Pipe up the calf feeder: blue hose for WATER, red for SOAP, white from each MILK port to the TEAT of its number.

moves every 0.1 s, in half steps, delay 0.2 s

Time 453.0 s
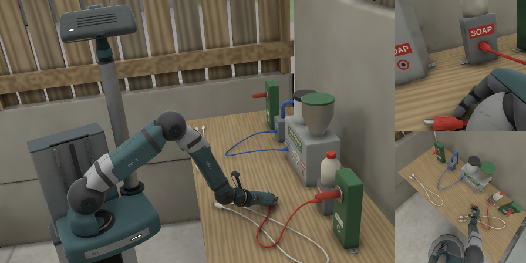C524 R546733587532562572591500460013t516527624i515566626m506543574e465625544

Ri500493500
R500502500t499505500i500493500
Rt499505500i500493500
Rt500505499i501493498
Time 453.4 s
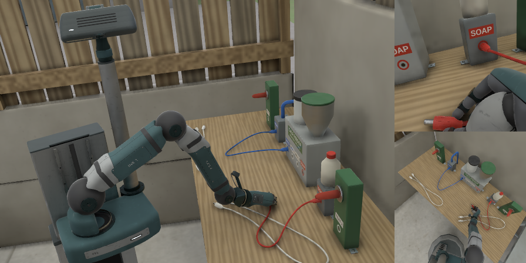C524 R546733587532562572591500460006t516531625i515560627m506543574e465625544

Rt501515495i503483493m500500498
Rt502525489i505474487m500500497
Rt502529487i505473486
Rt502530488i505473487m500500497
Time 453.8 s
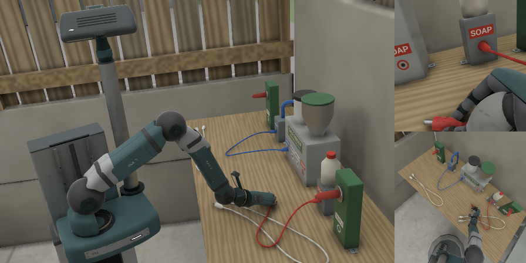C524 R546733587532562572591500460003t516532624i516557625m506543572e465625544

Rt501527490i504475489m500500497
Rt501523491i503477490m500500497
Rt501526489i504474488m500500497
Rt501523491i503476489m500500497
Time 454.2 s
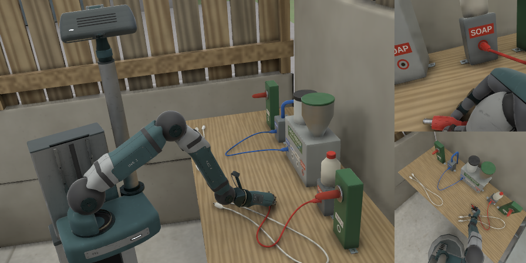C524 R546733587532562572591500460003t516533624i517558626m506543569e465625544

Rt500516495i501483494m500500497
R500498500t500513496i501486495m500500497
R500484500m500500497
R500466500m500501498
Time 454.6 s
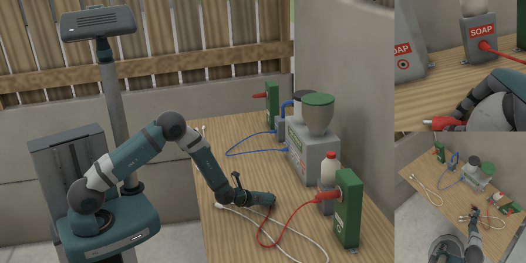C524 R546733587532562572591500460003t516533624i517559626m506543566e465625544

R500452500m500501498
R500444500
R500444500
R500450500
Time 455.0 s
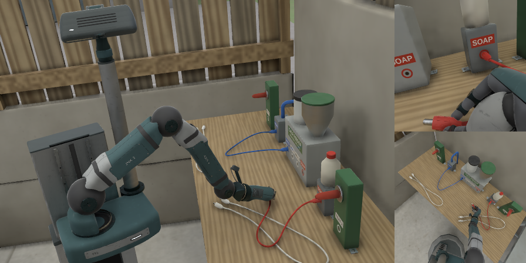C524 R546724587532562572591500460004t516533624i516559626m506544563e461618542

R500470500
hold
hold
R498500501
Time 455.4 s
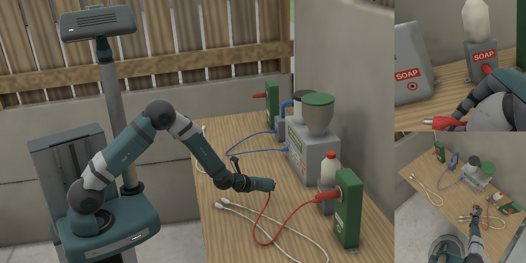C524 R546717587532562572591500460004t516533624i516559626m506544563e458613541

B500500501
B504500509
B510500525
R500500500 B516501544
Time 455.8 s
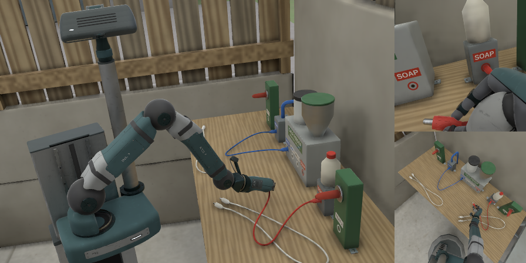C524 R545717589531562572592500461004t516533624i516559626m506544563e458613541

B521501559
R499500503 B524502568
R500500500 B526502573
R498498501499500498500 B525502572
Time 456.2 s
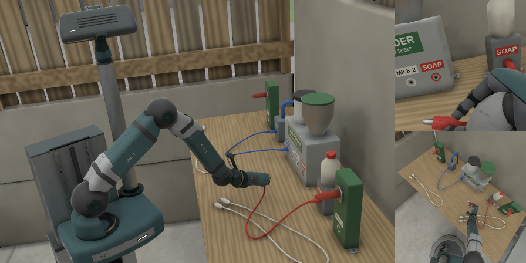C524 R538717606518562577597500477004t516533624i516559626m506544563e460614544

B523502565
R500500500500500500500 B518502553
B513501537
R500500500 B506501517
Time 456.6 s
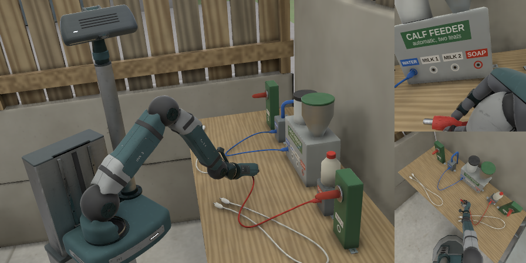C524 R527717623505562579600500494004t516533624i516558626m506544563e461614548

R501498497
hold
hold
hold
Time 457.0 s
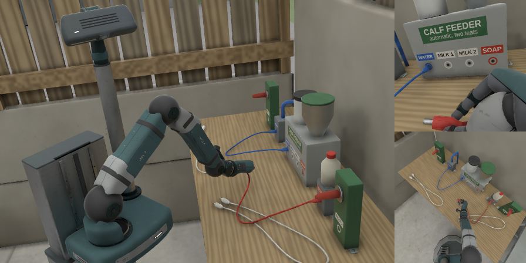C524 R526717624504562579600500495004t516533624i516558626m506544563e461613549

hold
hold
R505500497504506507500
R512500496506512517500
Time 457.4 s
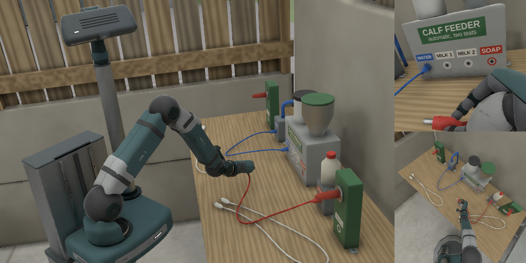C524 R526717624504562579600500495004t516533624i516559626m506544563e461613549

R517500494509516522500
R519500493511518526500
R521500492511520528500
R521500492511522528500
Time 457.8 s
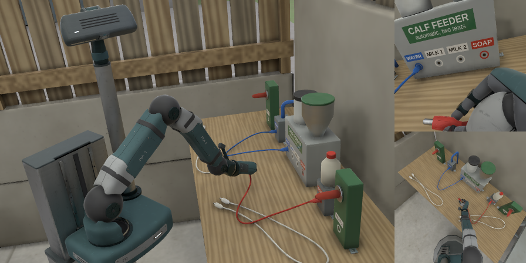C524 R530717623504556583597519483004t516533624i516559626m506544563e461613548

R521500492511522526500
R521500492511522526500
R522500491511524526500
R520500490511524526500
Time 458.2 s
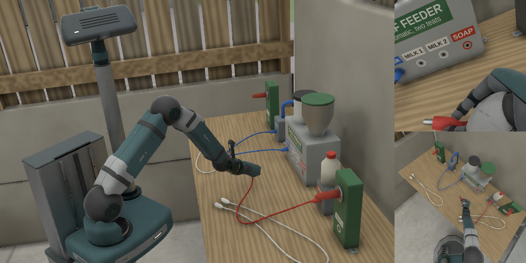C524 R535717622507550586587540470004t516533624i516559626m506544563e462613547

R520500490509524527500
R520500490508524525500
R521500492510526524500
R520500490510526524500
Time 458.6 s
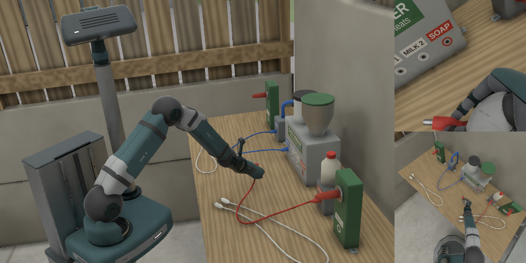C524 R539717620514546588570558459004t516533624i516559626m506544563e463614546

R520498490508526525500
R520500490507528523500t502514496m500501500
R521500492507528523500
R519500493507528523500
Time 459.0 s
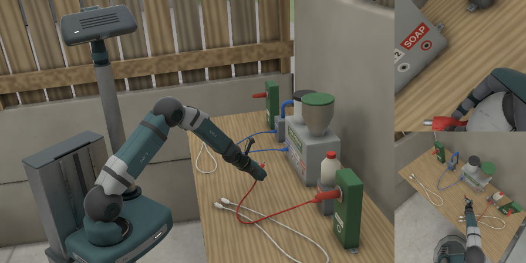C524 R544717618524544587549572451004t516533624i516558626m506545563e464615546

R518498491506528522500
R518498491506528522500
R518498491506530522500
R519498493506530522500
